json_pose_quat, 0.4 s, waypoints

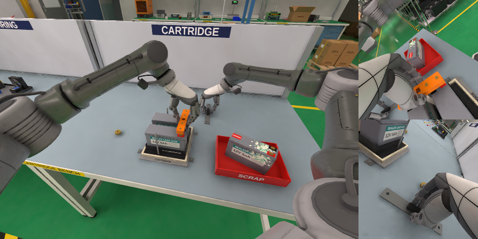R 659 -433 21, 0 0 -100, 56 83 0, 17, tips 16 33 134, 25 67 136, 7 66 136, -11 70 131. L 513 -220 138, 0 0 -100, 62 79 0, 21, tips 15 -31 134, 25 -68 135, 7 -68 135, -11 -68 131. Base. Head -24 39. Camera 134 -38 484, 71 -31 -63, -40 -92 0
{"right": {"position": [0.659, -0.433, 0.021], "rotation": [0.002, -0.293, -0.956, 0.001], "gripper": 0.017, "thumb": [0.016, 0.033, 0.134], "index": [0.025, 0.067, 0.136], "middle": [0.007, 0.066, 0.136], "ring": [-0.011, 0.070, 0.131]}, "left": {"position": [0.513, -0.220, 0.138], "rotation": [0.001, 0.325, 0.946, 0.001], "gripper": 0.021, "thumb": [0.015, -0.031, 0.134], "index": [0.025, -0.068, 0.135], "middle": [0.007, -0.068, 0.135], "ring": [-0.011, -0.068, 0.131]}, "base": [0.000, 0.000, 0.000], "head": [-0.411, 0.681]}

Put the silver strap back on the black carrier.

{"right": {"position": [0.660, -0.433, 0.020], "gripper": 0.000, "thumb": [0.016, 0.040, 0.132], "index": [0.025, 0.061, 0.136], "middle": [0.007, 0.061, 0.136], "ring": [-0.011, 0.061, 0.131]}, "left": {"position": [0.514, -0.220, 0.135], "gripper": 0.005, "thumb": [0.012, -0.056, 0.126], "index": [0.024, -0.054, 0.130], "middle": [0.006, -0.062, 0.133], "ring": [-0.011, -0.065, 0.131]}, "head": [-0.409, 0.681]}
